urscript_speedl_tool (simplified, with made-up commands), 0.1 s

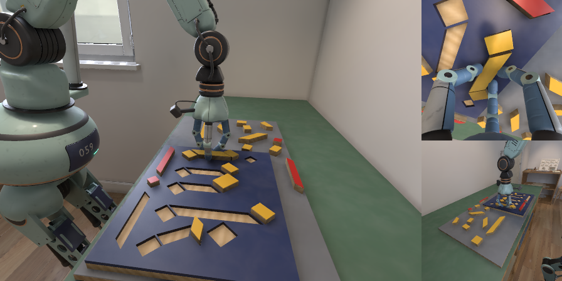R 3 279 529, -1 100 -4, 12 4 99, 25, tips 0 -26 147, 14 11 146, -14 11 146. Base. Camera 324, 1 43 90, 100 -2 0

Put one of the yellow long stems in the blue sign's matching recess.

speedl(in_tool([0.000, 0.000, 0.000, 0.00, 0.00, 0.00]), a=5)
rq_move(207)
set_thumb([0.000, -0.026, 0.000])
set_index([0.016, 0.015, 0.000])
set_middle([-0.020, 0.016, 0.000])
set_base([0.000, 0.000, 0.00])
